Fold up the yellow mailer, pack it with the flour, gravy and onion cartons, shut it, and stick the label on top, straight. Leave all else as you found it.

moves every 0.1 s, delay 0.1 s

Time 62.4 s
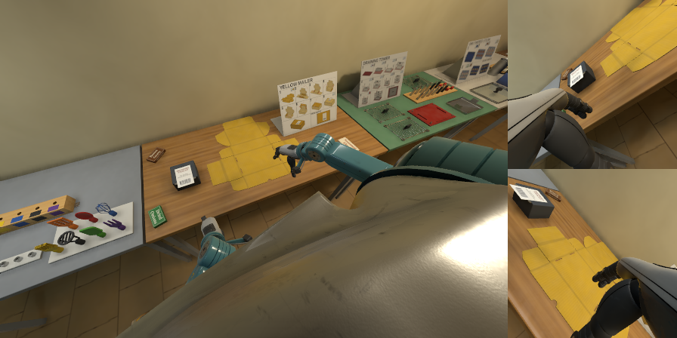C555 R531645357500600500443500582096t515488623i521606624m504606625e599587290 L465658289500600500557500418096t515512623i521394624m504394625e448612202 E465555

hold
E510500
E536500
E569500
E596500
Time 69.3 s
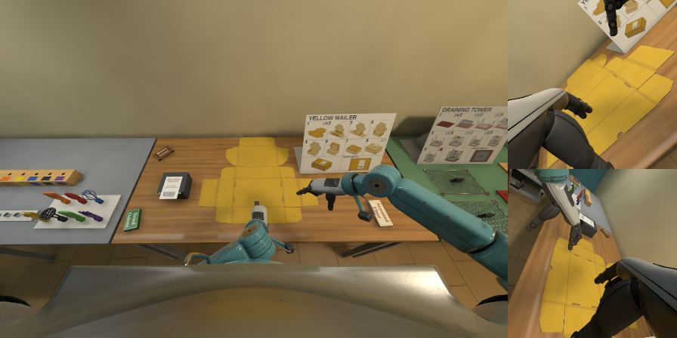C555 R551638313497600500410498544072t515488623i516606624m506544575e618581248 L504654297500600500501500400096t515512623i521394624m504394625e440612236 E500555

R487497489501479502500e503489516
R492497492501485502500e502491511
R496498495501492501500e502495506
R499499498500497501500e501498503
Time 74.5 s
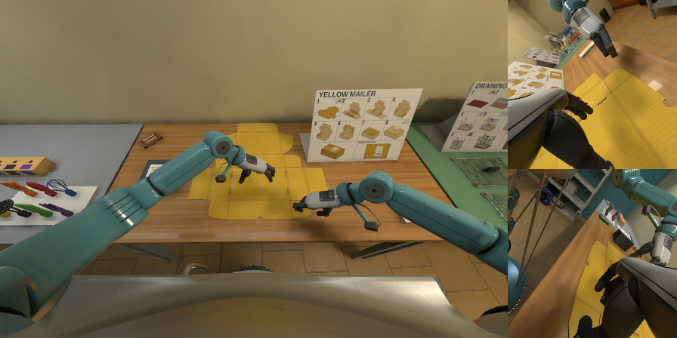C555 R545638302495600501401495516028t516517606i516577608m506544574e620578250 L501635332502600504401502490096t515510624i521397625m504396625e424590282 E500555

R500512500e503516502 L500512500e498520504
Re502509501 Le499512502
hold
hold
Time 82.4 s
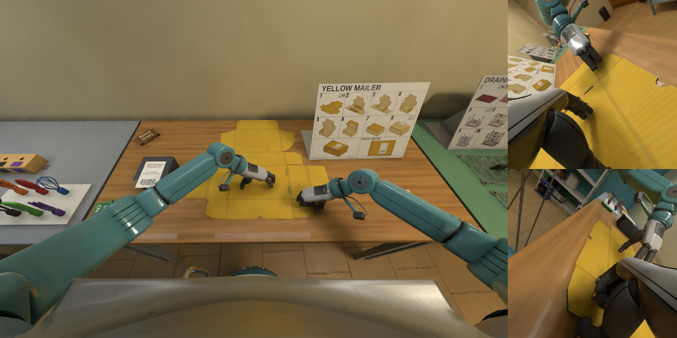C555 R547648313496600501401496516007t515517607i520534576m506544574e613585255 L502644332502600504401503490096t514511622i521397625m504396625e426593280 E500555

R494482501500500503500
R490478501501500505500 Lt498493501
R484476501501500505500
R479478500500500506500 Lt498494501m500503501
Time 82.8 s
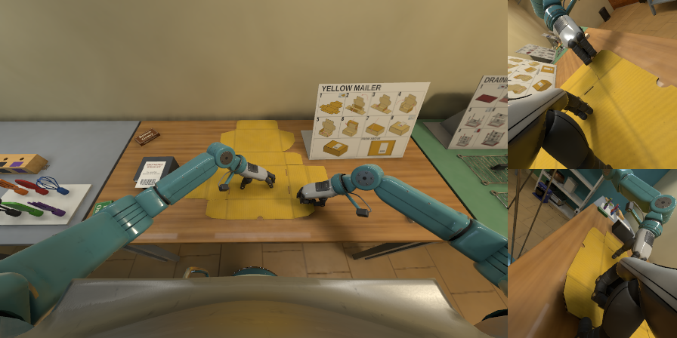C555 R545641313492600502402492516008t515516607i520534576m506544574e614583256 L502644332503600504401503490096t514511623i521397625m504397626e426593280 E500555

R474481500500500507500
R469488500500500506500
R465499500500500504500 Lt499494500
R463511500
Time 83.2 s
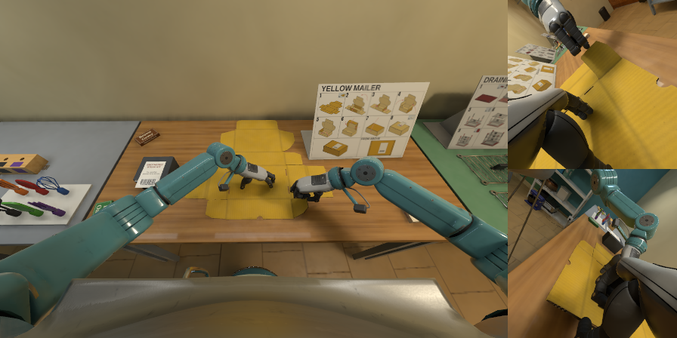C555 R535631313485599503402485516008t516516607i520534576m506544574e613583258 L501644332502600505401503490096t514510623i521397625m504397625e426593280 E500555

R464522500 Lt500495501
R469529500 Lt500495501
R473524501 Lt500495501
R479518500
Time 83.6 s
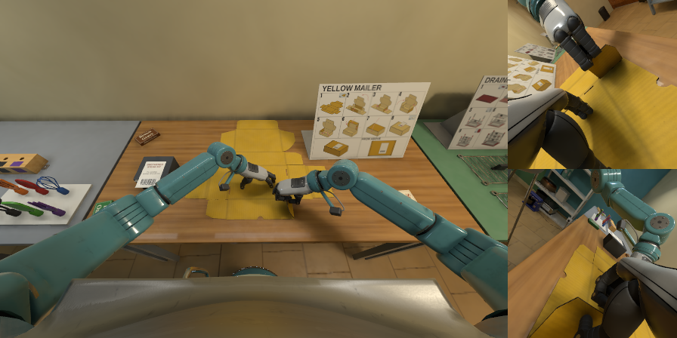C555 R519637312484599502403484516007t516518606i520534576m506544574e602592261 L502644332502600504401503490096t515511622i521397625m505396625e426593280 E500555

R486516500 Lm499504501
R493512501
hold
R504495502 Lt500494501m499505502
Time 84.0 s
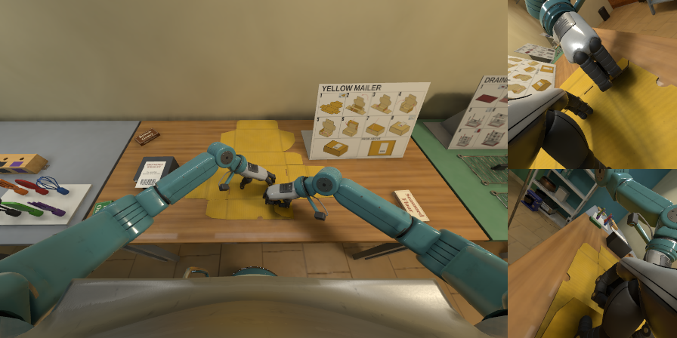C555 R514643312483599502403483516007t516517606i520534576m506544574e598594262 L502644332502600504401502490096t515510622i521397625m505396625e427593280 E500555

R513482502
R522474502
R529473501
R525479501 Lm498505502
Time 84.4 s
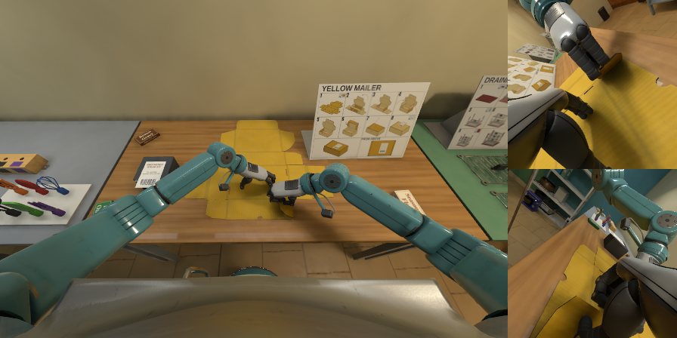C555 R521635312483599503403483516007t516517606i520534576m506544574e606589261 L502644332502600504400502490096t515510622i521397625m504396625e427593280 E500555

R513490501
Lt501494501
Lm499505502
hold
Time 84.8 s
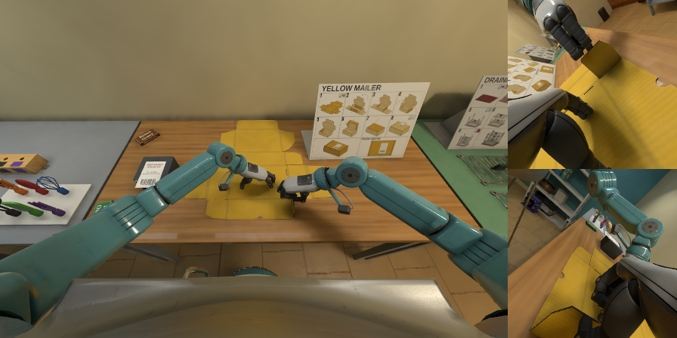C555 R526631312483599503403483516007t516517606i520534576m506544574e609587260 L502644332502600504400503491096t514510622i521397625m504396625e427593280 E500555

Lm499506502
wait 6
Lt502494501m499506502
hold
hold
hold
Lm499507502
hold
hold
R512497520
R523494538
R527495546501501499500
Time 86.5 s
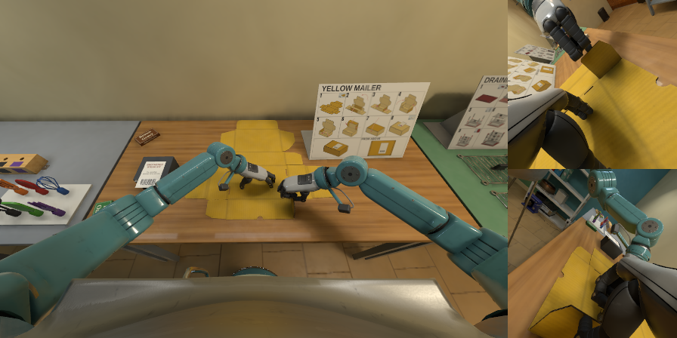C555 R529630317483599503403483516007t516517606i520534576m506544574e608585263 L502644332502600505400503491096t515510622i521397625m504396625e427593280 E500555

R525501545502503498500
R524507546503505497500
R523511546504506497500
R522513546505507496500
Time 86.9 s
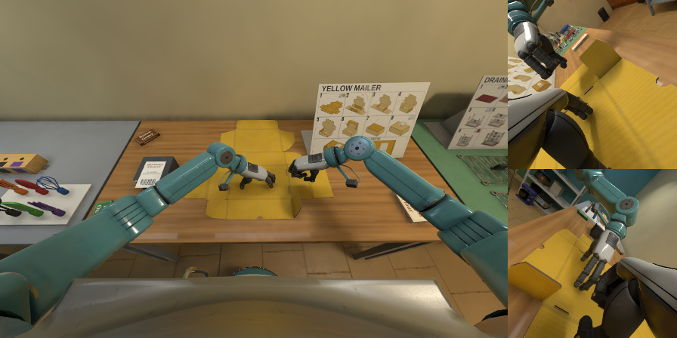C555 R538630334485599506403485519007t516517606i520534576m506544574e605584269 L502644332502600504400503491096t515510622i521397625m504396625e426593280 E500555

R522514546505507496500 Lm498507501
R521515545505507496500
R519516543505507496500
R512519535504505496500
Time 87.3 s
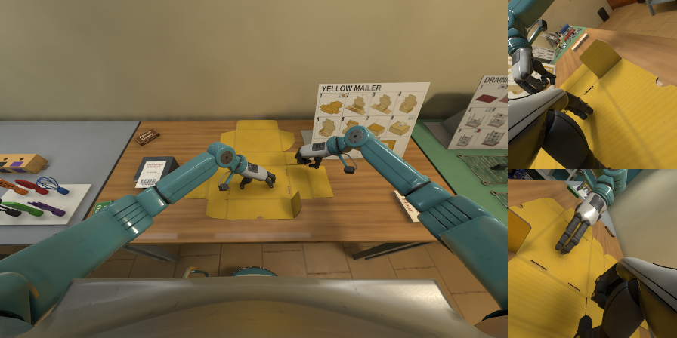C555 R548636353491599513405488527007t516517606i520534576m506544574e598584277 L502644332502600504400503491096t515510622i521397625m504397625e427593280 E500555

R504522527
R499525520501501499500 Lm499507502
R496524516
R495517509
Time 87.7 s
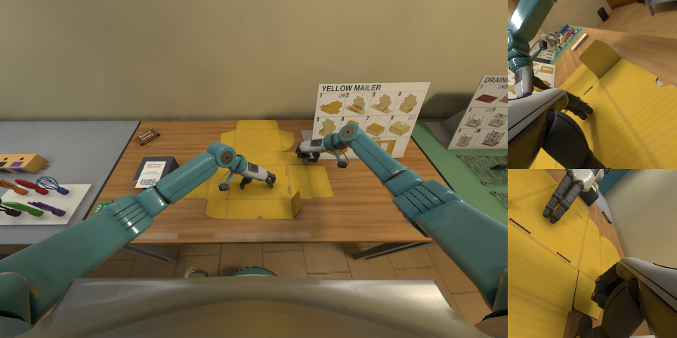C555 R550646366494598517406489531007t516517606i520534576m506544574e585582287 L502644332502600504400502491096t515510622i521397625m504396625e427593280 E500555

R494509503
R492504501
R490503500
R492501500
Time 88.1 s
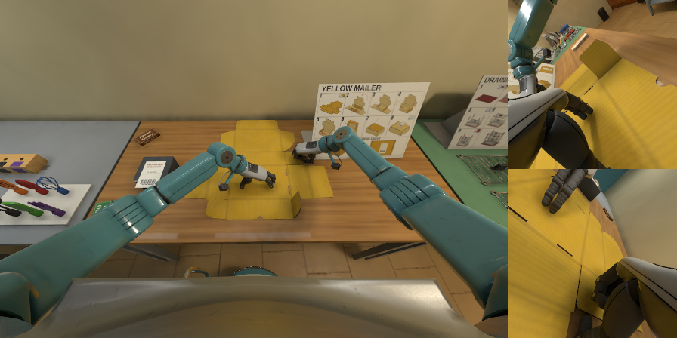C555 R548649367495598517406490532007t515517606i520534576m506544574e582583288 L502644332502600504400503491096t515510622i521397625m504396625e427593280 E500555

R496498500500500500500t501500500
R498493501 Lm499507502
R497488501
R494483501500500502500
